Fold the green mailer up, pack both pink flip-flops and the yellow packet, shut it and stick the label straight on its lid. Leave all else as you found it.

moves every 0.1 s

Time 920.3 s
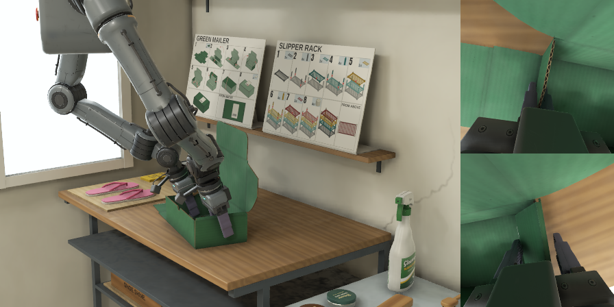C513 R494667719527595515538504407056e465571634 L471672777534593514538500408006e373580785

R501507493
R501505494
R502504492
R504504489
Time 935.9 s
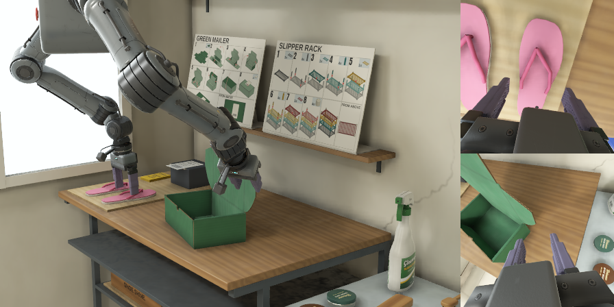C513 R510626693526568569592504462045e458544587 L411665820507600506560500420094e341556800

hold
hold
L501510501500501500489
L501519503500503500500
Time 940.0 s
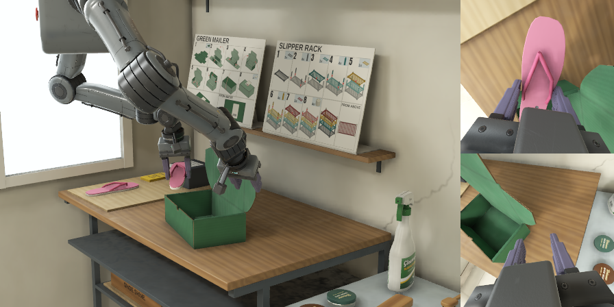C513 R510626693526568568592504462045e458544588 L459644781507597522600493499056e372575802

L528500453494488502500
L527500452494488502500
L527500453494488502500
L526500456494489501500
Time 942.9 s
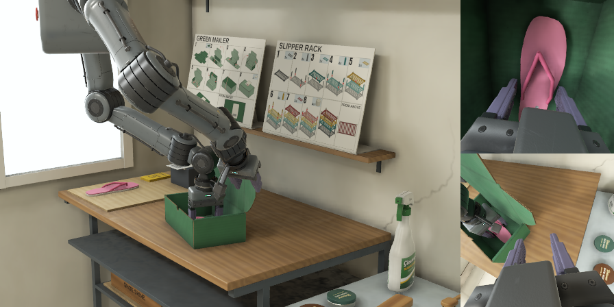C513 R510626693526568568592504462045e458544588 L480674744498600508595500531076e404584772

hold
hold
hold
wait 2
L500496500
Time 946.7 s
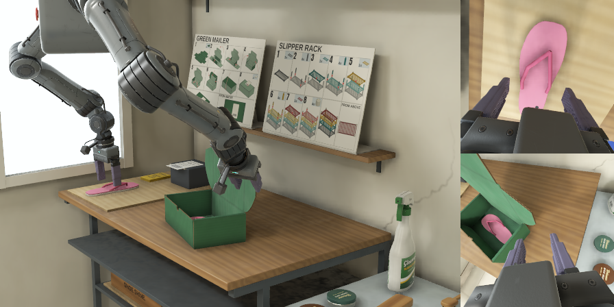C513 R510626693526568568592504462045e458544588 L393665845507600506565500424094e339553801

hold
hold
L501510501500502500489
L502519503500504500500
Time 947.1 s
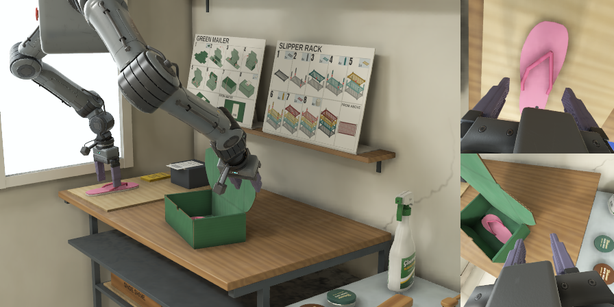C513 R510626693526568568592504462045e458544588 L392667846507600506564500423094e340554802

L502518503500503500500
L501512502
L500506500
hold
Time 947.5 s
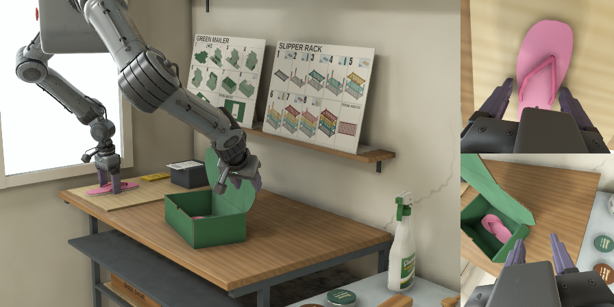C513 R510626693526568568592504462045e458544588 L393673846507600505562500422083e343557803

hold
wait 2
L500500500500501500469
hold
L500500500500500500500
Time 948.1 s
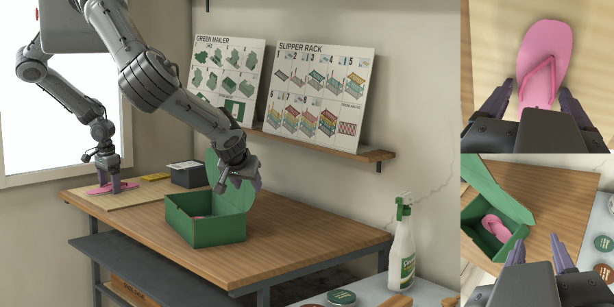C513 R510626693526568568592504462045e458544588 L393673846507600505561500421083e343556803

hold
hold
hold
hold
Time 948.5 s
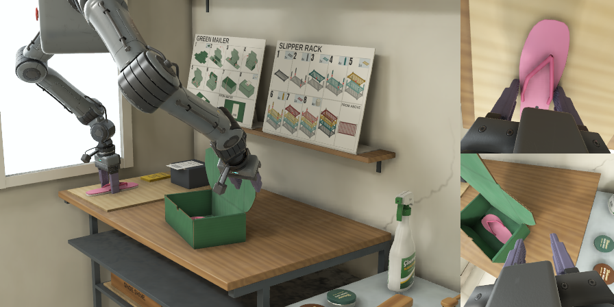C513 R510626693526568568592504462045e458544588 L393673846507600505562500421062e343556803

hold
hold
hold
L500499500
L500497500500500500493
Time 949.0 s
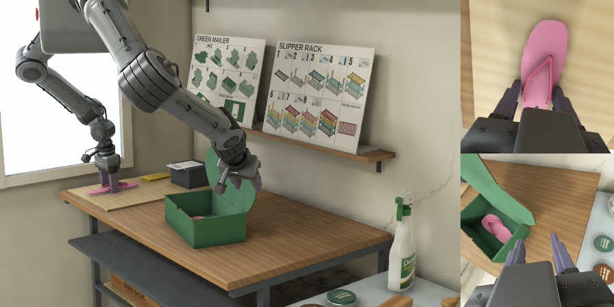C513 R510626693526568568592504462045e458544588 L393673846507600505562500421057e343556803

L500489497502498503504
L501478491506494508500
L503471485509491511500
L505469482511490512500
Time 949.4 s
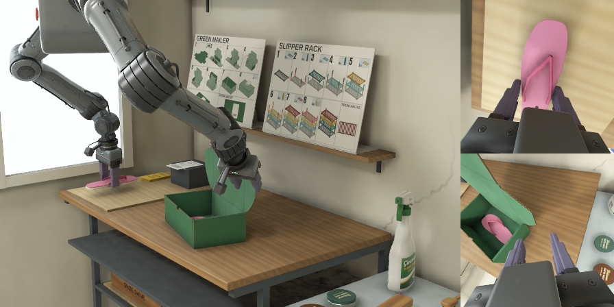C513 R510626693526568569592504462045e458544588 L393664843496599514567513427057e339555799

L513472479510489510500
L524477475509487507500
L534482473508485504500
L540488472507485501500
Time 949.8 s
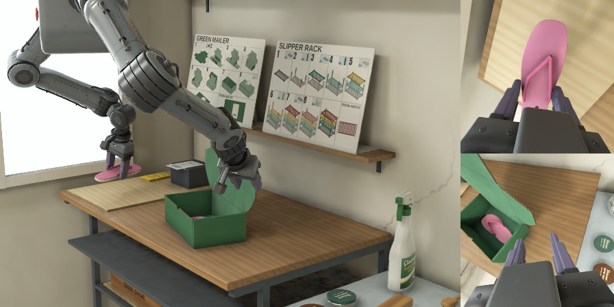C513 R510626693526568568592504462045e458544588 L403653832481595525578530444056e341560791

L543491471507485499500
L543491471506486499500
L543491472506486499500
L544492471506485499500
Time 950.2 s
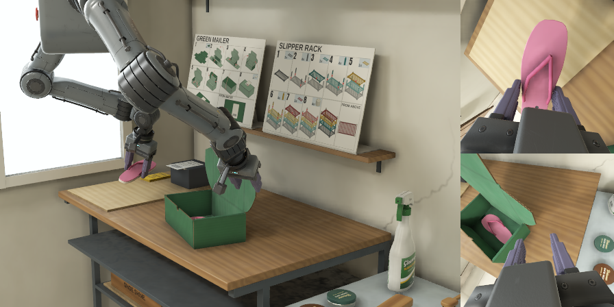C513 R510626693526568568592504462045e458544588 L422649819476592530588533467056e351568792

L543492471506486498500
L542492470505486498500
L540493469505486498500e539519497
L540494465504487497500
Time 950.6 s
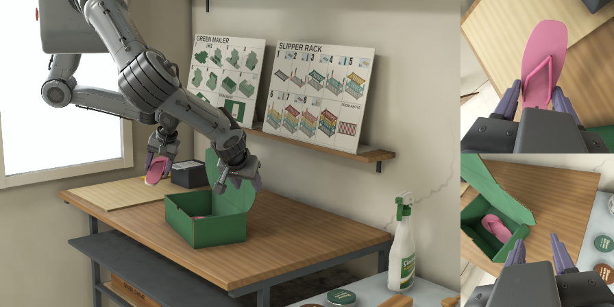C513 R510626693526568568592504462045e458544588 L440646805472590532594533490056e368576793

L538495461502488495500
L535496459501489494500
L532498457500490493500
L530499455498491492500
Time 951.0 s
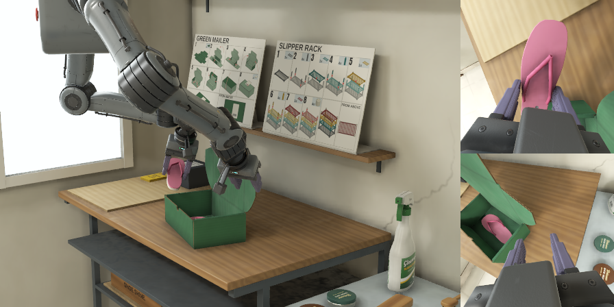C513 R510626693526568568592504462045e458544587 L456644787474592530597524507056e382581790

L528500453498492491500
L527500452498492491500
L527500453498492491500
L528500453497492491500
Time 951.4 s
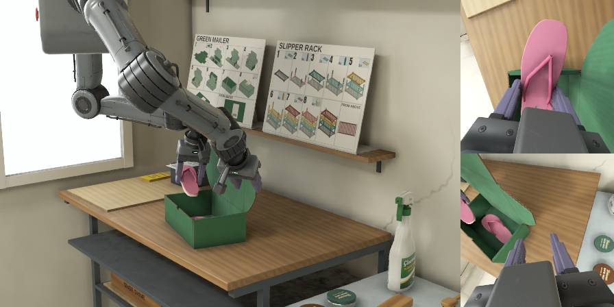C513 R510626693526568568592504462045e458544588 L468644766484596524597512519056e393583785

L526500455497492491500
L523500459498493492500
L519504467499495494500
L514510475499497496500
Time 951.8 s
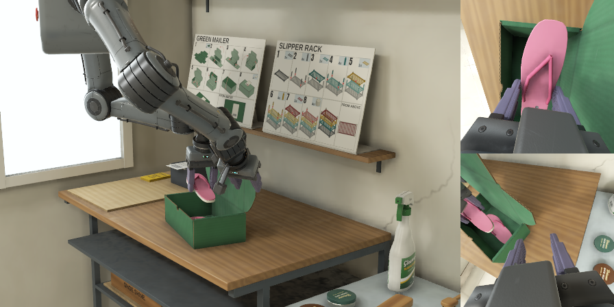C513 R510626693526568568592504462045e458544587 L478645748492598520596501529056e403584781

L508511484
hold
hold
hold
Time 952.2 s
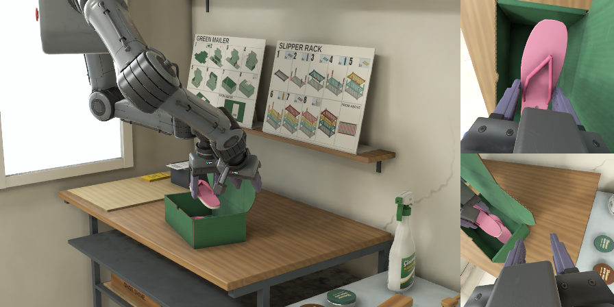C513 R510626693526568569592504462045e458544587 L480648744494598520595500530056e406584779

L500500500
L500509499
L500525500
L500534500
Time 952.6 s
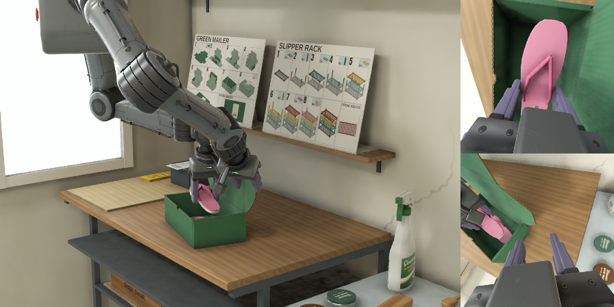C513 R510626693526568568592504462045e458544587 L480653744493598520595500530056e406584778

L500535500
L500532500
L500527500
L500517500
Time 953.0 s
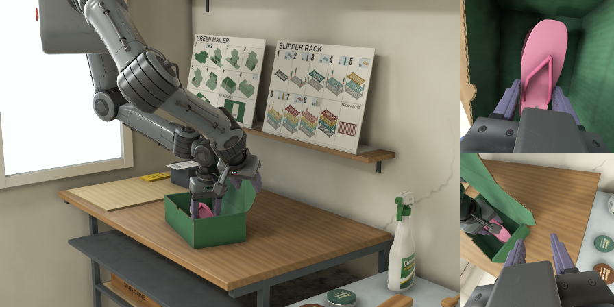C513 R510626693526568568592504462045e458544587 L480667744493598520595500530056e409583776

L500507500
L500501500
hold
hold
L500500500500500500538
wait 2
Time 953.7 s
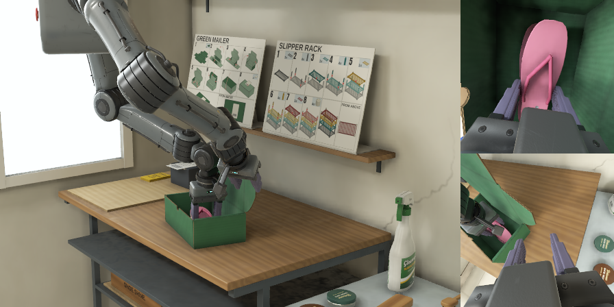C513 R510626693526568568592504462045e458544587 L480669744494598520595500530056e410583776

hold
hold
hold
hold
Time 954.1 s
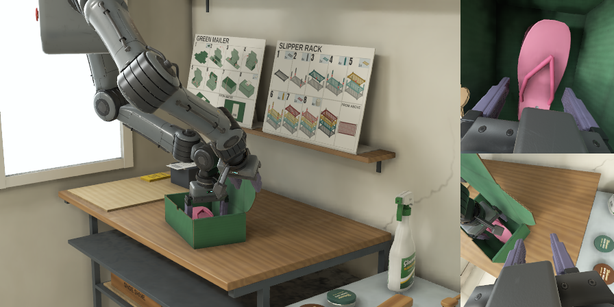C513 R510626693526568568592504462045e458544587 L480669744494598520595500530094e410583776

hold
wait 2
L500489500
L500468500501502500500
L499454502501504500500
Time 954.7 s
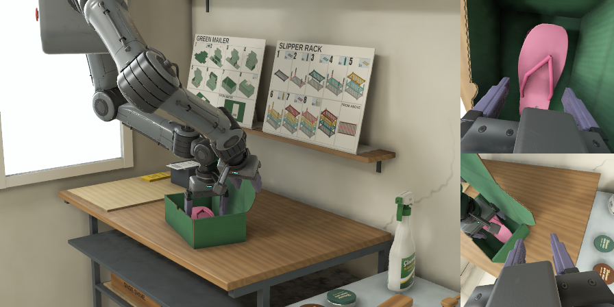C513 R510626693526568568592504462045e458544587 L480662744494598520596500529094e408584777

L497451506501505500500
L491460517501507499500
L483477532500510499500e469498520
L477491544499512499500
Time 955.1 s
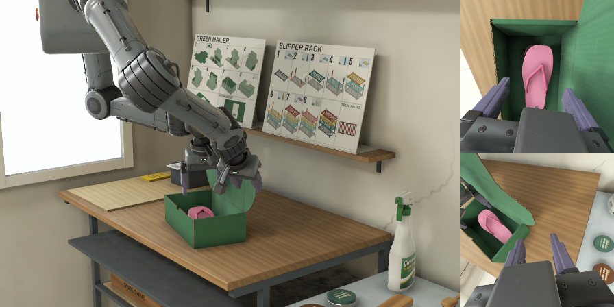C513 R511626693526568569592504462045e458544588 L476646751498598521598498518094e399583785

L475499547498512499500
L476501547498512499500
L476500546498512499500
L476500546499512499500
